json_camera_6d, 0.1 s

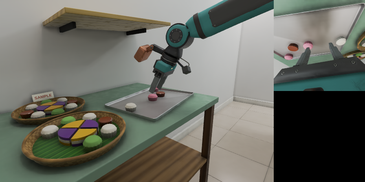R 82 -13 658, -34 82 45, -54 23 -81, 63. Camera 241, -4 -97 -25
{"arm": {"position": [0.082, -0.013, 0.658], "rotation": [0.773, 0.518, -0.367, -0.538, 0.227, -0.812], "gripper": 0.063}}

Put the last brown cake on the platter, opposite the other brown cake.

{"arm": {"position": [0.113, -0.024, 0.719], "rotation": [0.742, 0.532, -0.409, -0.592, 0.231, -0.772], "gripper": 0.063}}
